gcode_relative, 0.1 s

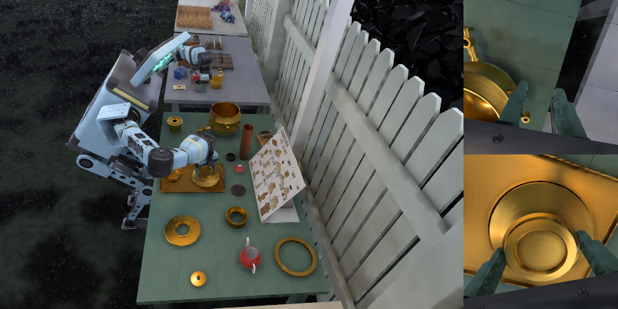R 474 -294 51, 0 0 -100, 87 50 0, 91. L 467 262 220, 0 0 -100, 0 100 0, 35. Base. Camera 418 -1372 1155, 12 73 -67, 99 -8 9

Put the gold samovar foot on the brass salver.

T1 G91 G1 X-0.3 Y0.8 Z-2.2 A0.0 B0.0 C0.0 S104.2
